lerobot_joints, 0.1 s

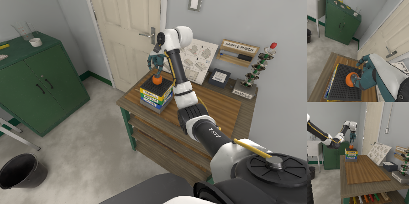R joints 45 16 88 30 -98 -8, 599 -285 265, -3 10 -99, 96 28 0, 19, tips 12 25 124, 21 83 125, 6 35 74, -12 67 121, -21 39 60. Torso joints 445. Base. Head -24 49. Camera 64 -36 694, 60 -26 -76, -41 -91 0
{"j1.pos": 45.2, "j2.pos": 16.2, "j3.pos": 88.2, "j4.pos": 30.4, "j5.pos": -98.4, "j6.pos": -8.5, "grip.pos": 20, "thumb_x.pos": 12.0, "thumb_y.pos": 24.8, "thumb_z.pos": 124.4, "index_x.pos": 20.7, "index_y.pos": 82.8, "index_z.pos": 125.1, "middle_x.pos": 5.9, "middle_y.pos": 35.2, "middle_z.pos": 74.3, "ring_x.pos": -12.4, "ring_y.pos": 66.8, "ring_z.pos": 120.7, "little_x.pos": -21.2, "little_y.pos": 39.1, "little_z.pos": 60.0, "t1.pos": 444.6, "forward.pos": 0.0, "left.pos": 0.0, "turn_left.pos": 0.0, "pan.pos": -24.0, "tilt.pos": 48.9}

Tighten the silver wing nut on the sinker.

{"j1.pos": 44.7, "j2.pos": 17.3, "j3.pos": 89.5, "j4.pos": 31.3, "j5.pos": -98.9, "j6.pos": -8.2, "grip.pos": 63, "thumb_x.pos": 15.2, "thumb_y.pos": -8.8, "thumb_z.pos": 123.5, "index_x.pos": 15.4, "index_y.pos": 102.2, "index_z.pos": 124.6, "middle_x.pos": 5.9, "middle_y.pos": 40.1, "middle_z.pos": 75.3, "ring_x.pos": -10.3, "ring_y.pos": 40.4, "ring_z.pos": 70.1, "little_x.pos": -21.2, "little_y.pos": 39.1, "little_z.pos": 60.0, "t1.pos": 444.6, "forward.pos": 0.0, "left.pos": 0.0, "turn_left.pos": 0.0, "pan.pos": -24.0, "tilt.pos": 48.9}
